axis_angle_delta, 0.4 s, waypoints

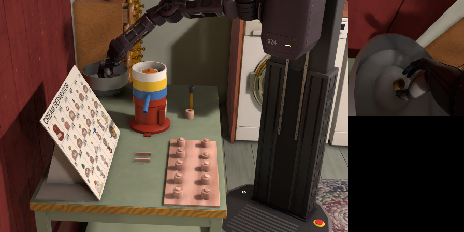R 269 -718 38, 0 0 -100, -27 -96 0, 39, tips 12 14 104, 20 65 105, 5 65 105, -8 34 55, -18 33 50. Base. Camera 1696 697 892, -72 -53 -45, -60 80 2

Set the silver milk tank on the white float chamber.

position: 0.1 0.0 -1.5; rotation: -0.95 0.00 0.32 0.1; gripper: 3.9; thumb: 0.0 0.0 0.0; index: 0.0 0.1 0.0; middle: 0.0 0.0 0.0; ring: 0.0 0.0 0.0; little: 0.1 0.0 -0.1
